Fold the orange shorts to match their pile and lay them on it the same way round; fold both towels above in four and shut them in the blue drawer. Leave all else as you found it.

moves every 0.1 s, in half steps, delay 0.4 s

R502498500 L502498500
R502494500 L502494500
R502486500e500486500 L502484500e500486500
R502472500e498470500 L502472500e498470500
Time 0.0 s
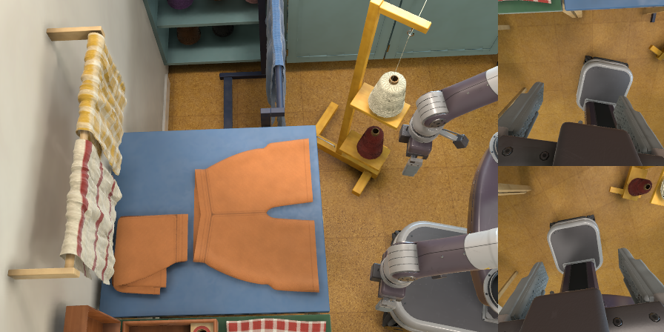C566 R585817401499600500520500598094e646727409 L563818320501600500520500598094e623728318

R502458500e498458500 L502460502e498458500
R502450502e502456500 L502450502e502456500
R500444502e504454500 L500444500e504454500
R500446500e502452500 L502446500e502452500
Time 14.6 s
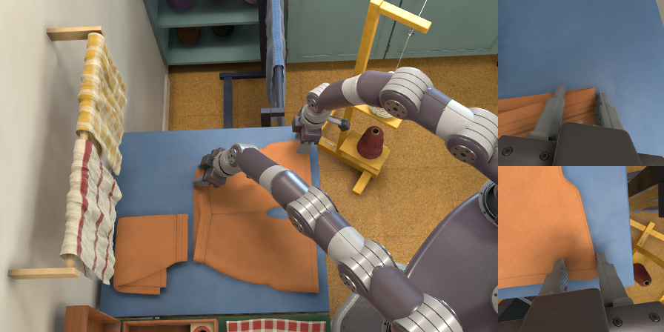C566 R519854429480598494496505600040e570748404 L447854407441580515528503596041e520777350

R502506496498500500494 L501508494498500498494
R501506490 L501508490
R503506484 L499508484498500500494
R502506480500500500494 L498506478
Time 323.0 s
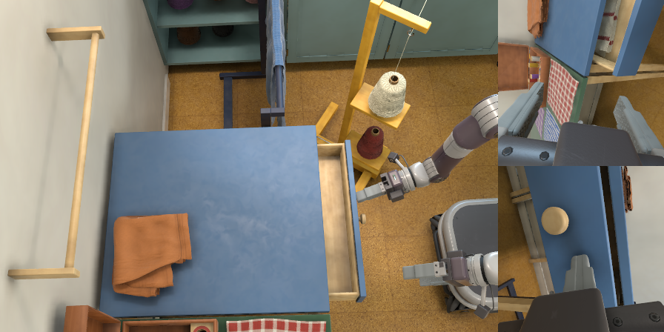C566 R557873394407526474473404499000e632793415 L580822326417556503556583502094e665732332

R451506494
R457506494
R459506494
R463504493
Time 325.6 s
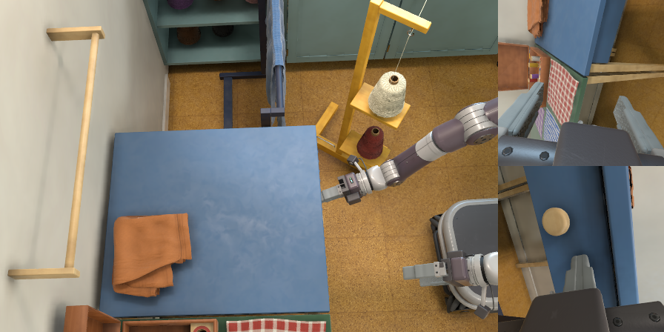C566 R528873393406525476474403499000e627807418 L580822326417556503556583502094e665732332

R547488514500502496500
R545488512
R529492507500500498500
hold
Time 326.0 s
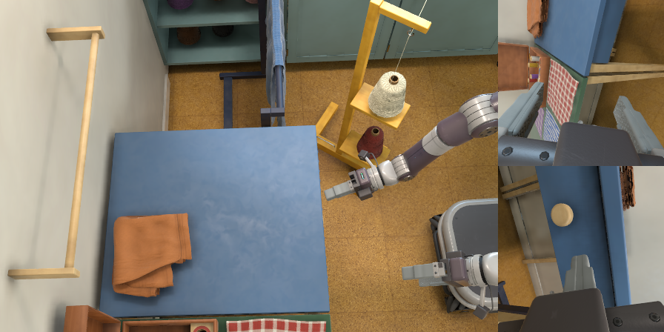C566 R537871395407528476472404498000e628797418 L580822326417556503556583502094e665732332

hold
hold
R519480512502502496540
R535462527503504492540
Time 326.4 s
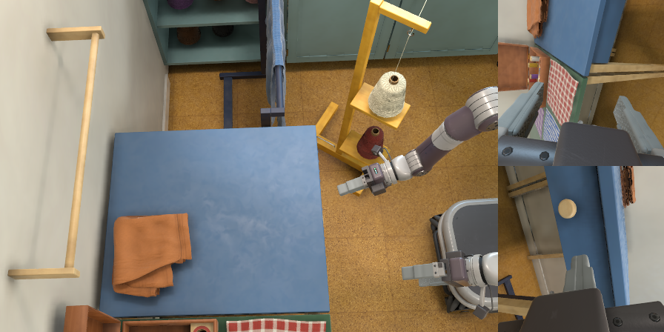C566 R545869398408530477469405499000e629790419 L579822326417556503556583502094e665732332

R541454532503504490540
R539456531501504488540
R535456531501504488540
R533456531503504488516
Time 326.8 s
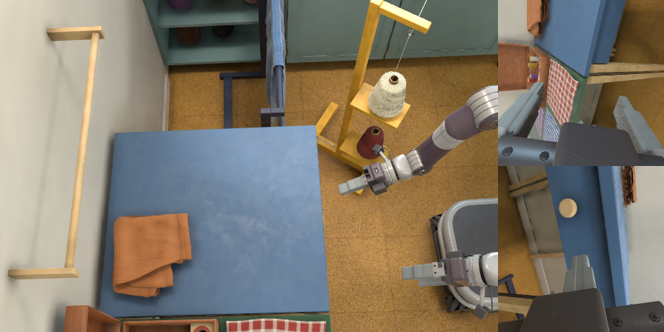C566 R547868399408532477468405499010e630787419 L579822326417556503556583502094e665732332

R533456531503504488500
R533456533503504488500
R531456531501504492500
R529454532501504494500
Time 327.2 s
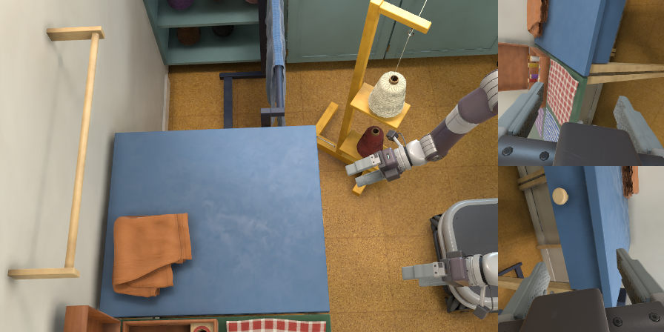C566 R555858405410540480460408498090e633772422 L579822326417556503556583502094e665732332

R529454534503504494500
R527454532503504494500
R527454532501504494500
R525454532501504494500
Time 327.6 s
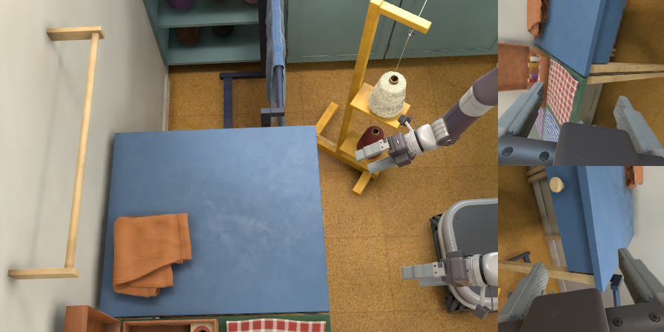C566 R561849412413547483453412498094e639759426 L579822326417556503556583502094e665732332

R525454532501504494500
R525454532501504494500
R523454532504504496500
R521458532504504496500
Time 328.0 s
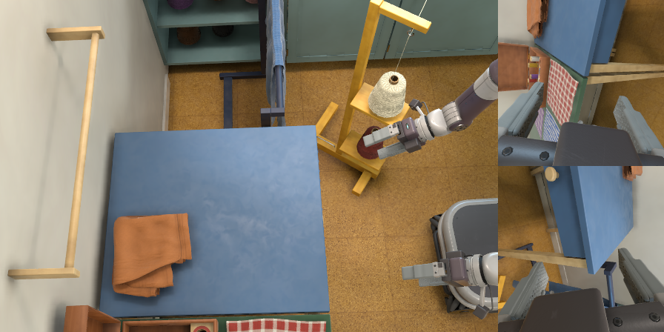C566 R567840419415551487449414497094e645748430 L579822326417556503556583502094e665732332

R514474519
R505490508500500498500
hold
hold
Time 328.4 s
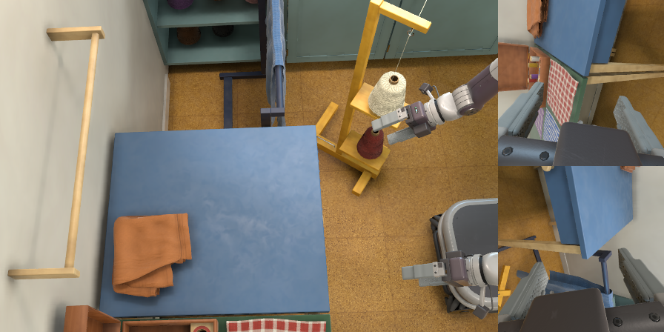C566 R572830426417554490446416497094e653738433 L579822326417556503556583502094e665732332

hold
hold
hold
hold
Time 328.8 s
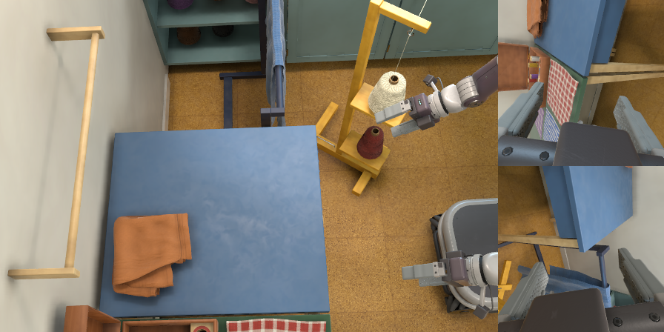C566 R573827428418556491444417497094e656735434 L579822326417556503556583502094e665732332

hold
hold
hold
hold
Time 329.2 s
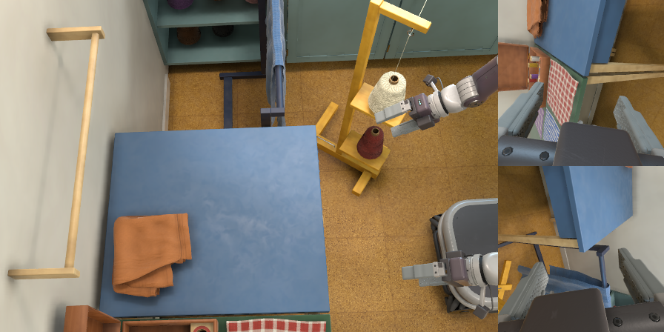C566 R573827428418556491444417497094e656735434 L579822326417556503556583502094e665732332

hold
hold
hold
hold
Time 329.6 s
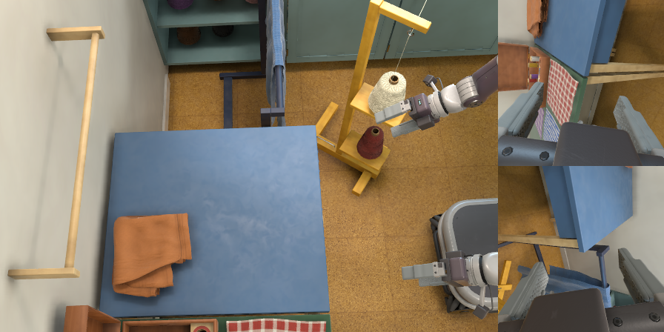C566 R573827428418556491444417497094e656735434 L579822326417556503556583502094e665732332

done
